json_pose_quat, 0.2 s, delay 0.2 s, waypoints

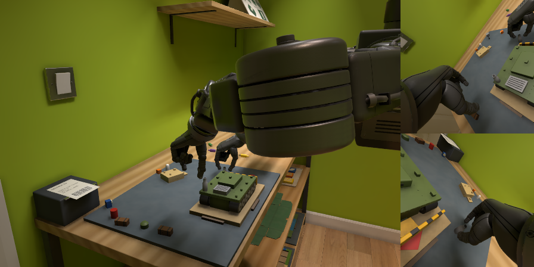R 478 -59 45, 9 2 -100, 96 26 9, 13, tips 13 21 104, 13 56 105, 5 36 62, -8 34 55, -18 33 50. L 446 221 149, 2 -1 -100, -93 36 -2, 29, tips 13 -11 104, 12 -68 105, 5 -36 62, -9 -34 55, -18 -32 49. Base. Camera 142 760 411, 44 -85 -27, -89 -46 -2
{"right": {"position": [0.478, -0.059, 0.045], "rotation": [0.027, 0.607, 0.794, 0.036], "gripper": 0.013, "thumb": [0.013, 0.021, 0.104], "index": [0.013, 0.056, 0.105], "middle": [0.005, 0.036, 0.062], "ring": [-0.008, 0.034, 0.055], "little": [-0.018, 0.033, 0.050]}, "left": {"position": [0.446, 0.221, 0.149], "rotation": [0.004, -0.563, 0.826, -0.008], "gripper": 0.029, "thumb": [0.013, -0.011, 0.104], "index": [0.012, -0.068, 0.105], "middle": [0.005, -0.036, 0.062], "ring": [-0.009, -0.034, 0.055], "little": [-0.018, -0.032, 0.049]}, "base": [0.000, 0.000, 0.000]}

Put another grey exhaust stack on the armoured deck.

{"right": {"position": [0.478, -0.060, 0.045], "rotation": [0.023, 0.607, 0.794, 0.029], "gripper": 0.012, "thumb": [0.013, 0.022, 0.105], "index": [0.013, 0.057, 0.105], "middle": [0.005, 0.037, 0.062], "ring": [-0.008, 0.034, 0.056]}, "left": {"position": [0.447, 0.233, 0.152], "rotation": [0.001, -0.573, 0.820, -0.001], "gripper": 0.028, "thumb": [0.012, -0.011, 0.104], "ring": [-0.009, -0.033, 0.056]}, "base": [0.001, 0.000, 0.001]}
